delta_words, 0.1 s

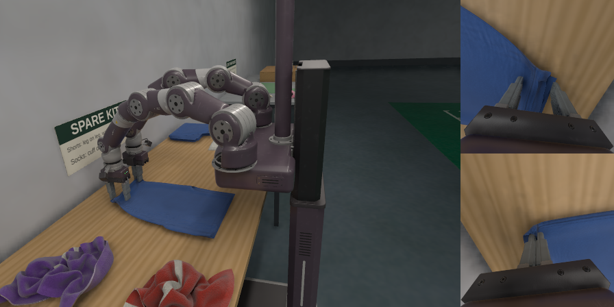R -426 560 1136, -4 100 0, 97 4 -24, 5. L -467 578 1016, -1 100 0, -97 -1 24, 56. Base. Camera 1401, -2 38 93, 100 5 0

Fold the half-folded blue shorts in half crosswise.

R right 0 close 5 L down 4
